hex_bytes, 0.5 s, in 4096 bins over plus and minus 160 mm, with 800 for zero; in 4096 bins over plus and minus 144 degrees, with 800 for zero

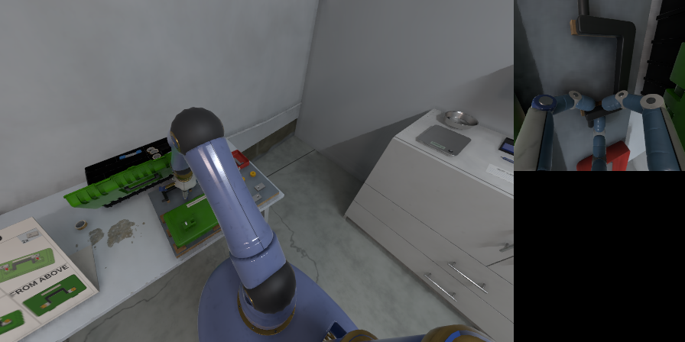R -316 695 548, -25 91 33, -7 -35 93, 15, tips 0 -16 131, 13 5 131, -15 8 131. Base. Camera 725, 0 73 68, 100 0 0

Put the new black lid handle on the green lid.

8057F6778800800800FFD8007F280B81C82281D7EB805812800800800
